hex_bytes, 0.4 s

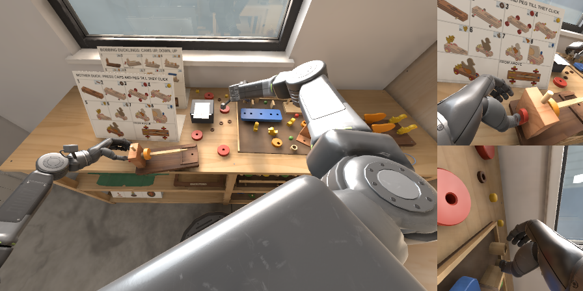R 167 551 710, 64 71 30, -33 -11 94, 44, tips 15 17 125, 21 77 126, 4 76 125, -12 77 121, -28 79 109. L -374 539 322, 73 67 12, 16 0 -99, 41, tips 15 -19 124, 21 -75 125, 4 -75 125, -12 -75 122, -27 -77 110. Base. Head -27 55. Camera 603, 1 83 55, 100 -1 0

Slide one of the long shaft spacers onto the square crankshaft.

8757F28748078007F9B117FE84F8008007B58008007BA7FF80079F8007FF795800800800800800800800958800800800800800800800800800800800800800800800800800800800800
